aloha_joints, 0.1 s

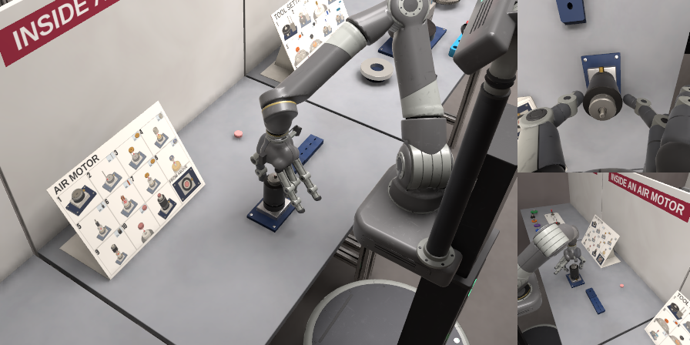R joints 52 43 88 131 -71 71 -124, 416 135 118, 0 0 -100, -99 13 0, 70, tips 0 -48 176, 30 125 157, 0 45 177, -30 118 163. Torso joints 750. Base. Camera -190 1100 1311, 40 -58 -71, -82 -57 1
[0.902, 0.756, 1.543, 2.285, -1.245, 1.239, -2.165, 0.46, 0.000, -0.048, 0.176, 0.030, 0.125, 0.157, 0.000, 0.045, 0.177, -0.030, 0.118, 0.163, 0.750, 0.000, 0.000, 0.000]

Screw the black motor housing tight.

[0.901, 0.754, 1.541, 2.285, -1.244, 1.239, -2.158, 0.45, 0.000, -0.046, 0.172, 0.030, 0.125, 0.157, 0.000, 0.044, 0.173, -0.030, 0.124, 0.158, 0.750, 0.000, 0.000, 0.000]
